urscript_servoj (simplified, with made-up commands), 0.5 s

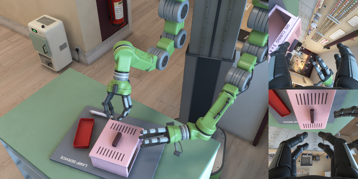R joints 16 -8 77 64 141 129 33, 589 -313 262, 51 -2 -86, 4 100 1, 28, tips 18 -22 147, 18 22 147, -18 22 147, -18 -22 147. L joints -21 -1 56 32 104 -49 129, 627 -187 195, 46 -89 -2, 44 21 87, 126, tips 18 74 147, 18 -74 147, -18 -74 147, -18 74 147. Torso joints 763. Base. Camera 1236 15 1077, -68 -26 -69, -31 95 -4
right: servoj([0.2850, -0.1414, 1.3468, 1.1224, 2.4614, 2.2561, 0.5829])
right: rq_move(199)
right: set_thumb([0.018, -0.022, 0.147])
right: set_index([0.018, 0.022, 0.147])
right: set_middle([-0.018, 0.022, 0.147])
right: set_ring([-0.018, -0.022, 0.147])
left: servoj([-0.3601, -0.0231, 0.9783, 0.5650, 1.8182, -0.8482, 2.2466])
left: rq_move(0)
left: set_thumb([0.018, 0.074, 0.147])
left: set_index([0.018, -0.074, 0.147])
left: set_middle([-0.018, -0.074, 0.147])
left: set_ring([-0.018, 0.074, 0.147])
set_torso([0.763])
set_base([0.000, 0.000, 0.0000])

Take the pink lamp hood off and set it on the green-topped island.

right: servoj([0.2847, -0.1233, 1.3443, 1.1211, 2.4456, 2.2814, 0.5688])
right: rq_move(198)
left: servoj([-0.3596, -0.0319, 0.9997, 0.5660, 1.8030, -0.8484, 2.2677])
set_torso([0.739])
set_base([0.000, 0.000, 0.0001])
